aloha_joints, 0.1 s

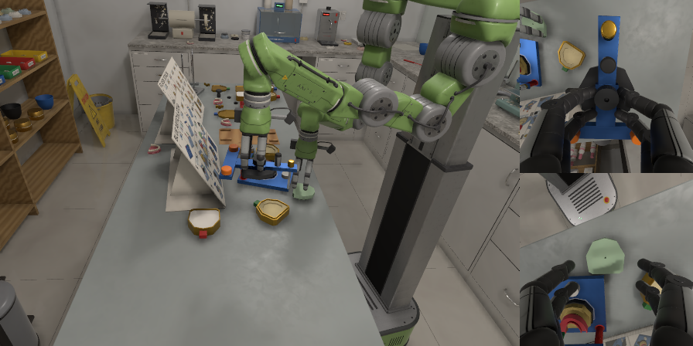R joints -32 -17 44 89 111 158 83, 378 -10 82, 0 0 -100, 48 87 0, 90, tips 19 -53 147, 18 53 147, -18 54 147, -18 -53 146. L joints -2 26 69 23 108 162 -1, 609 184 282, 0 0 -100, 35 94 0, 25, tips 18 21 146, 18 -21 145, -18 -21 145, -18 20 145. Torso joints 789. Base. Camera 811 875 710, -26 -80 -54, -96 27 5
[-0.027, 0.458, 1.196, 0.403, 1.877, 2.827, -0.019, 0.20, 0.018, 0.021, 0.146, 0.018, -0.021, 0.145, -0.018, -0.021, 0.145, -0.018, 0.020, 0.145, -0.567, -0.293, 0.764, 1.560, 1.941, 2.754, 1.445, 0.71, 0.019, -0.053, 0.147, 0.018, 0.053, 0.147, -0.018, 0.054, 0.147, -0.018, -0.053, 0.146, 0.789, 0.000, 0.000, 0.000]

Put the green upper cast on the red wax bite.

[-0.027, 0.459, 1.200, 0.398, 1.875, 2.829, -0.021, 0.09, 0.018, -0.003, 0.135, 0.018, 0.015, 0.125, -0.018, 0.013, 0.129, -0.017, -0.014, 0.126, -0.566, -0.288, 0.749, 1.569, 1.953, 2.745, 1.453, 0.72, 0.019, -0.053, 0.147, 0.018, 0.054, 0.147, -0.018, 0.053, 0.146, -0.018, -0.053, 0.146, 0.789, 0.000, 0.000, 0.000]
